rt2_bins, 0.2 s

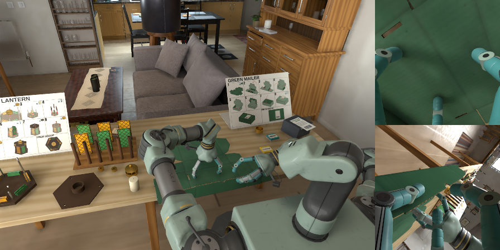R 425 -57 887, 8 84 -53, 5 53 85, 45, tips 0 -31 147, 26 15 147, -26 15 147. L 564 46 820, 9 0 -100, 100 3 9, 112, tips 0 63 146, 56 -32 146, -56 -31 147. Base. Camera -199 310 1605, 81 -19 -56, -22 -98 1

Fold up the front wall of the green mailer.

0 118 106 122 128 127 145 173 128 128 128 128 128 128 128 128 128 128 128 128 128 128 128 81 128 128 128 128 128 128 128 128 128 128 128 128
